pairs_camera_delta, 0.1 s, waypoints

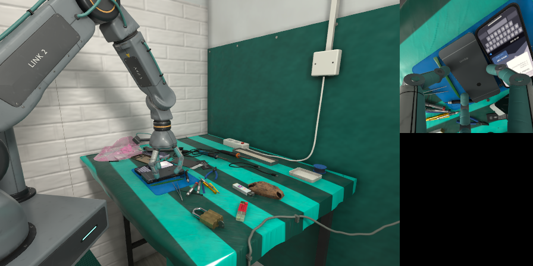R -127 134 745, 1 97 22, 44 -20 88, 73, tips 0 -43 146, 44 26 146, -37 17 146. Camera 1077, -1 -97 -22

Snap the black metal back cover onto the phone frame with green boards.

position x=-1 y=+2 z=+2 rotation rx=+0.0 ry=+0.0 rz=+0.0 grip=-14 thumb thumb_x=+0 thumb_y=+4 thumb_z=-1 index index_x=-13 index_y=-7 index_z=-2 middle middle_x=+7 middle_y=+1 middle_z=-1
